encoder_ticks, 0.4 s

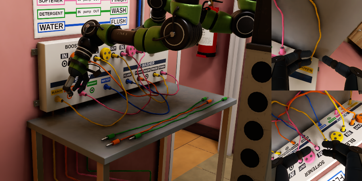R joints -38 0 111 -30 -111 -29, 480 -12 259, 56 20 -80, 29 86 42, 25, tips 0 -22 129, 12 20 130, -12 20 130. L joints 7 -2 92 -37 -85 -71, 484 334 121, 28 -1 -96, -32 94 -10, 24, tips 0 21 130, 12 -20 130, -12 -20 131. Torso joints 816. Base. Camera -532 1157 530, 63 -72 -29, -75 -66 4
1621,2044,3312,1706,784,1714,25,0,-22,129,12,20,130,-12,20,130,2132,2023,3096,1630,1084,1242,24,0,21,130,12,-20,130,-12,-20,131,816,0,0,2048

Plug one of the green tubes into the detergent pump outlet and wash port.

1676,1885,3427,1758,781,1863,25,0,-21,129,12,20,130,-12,19,131,2113,1953,3158,1629,965,1420,24,0,21,130,12,-20,131,-12,-19,130,816,0,0,2048
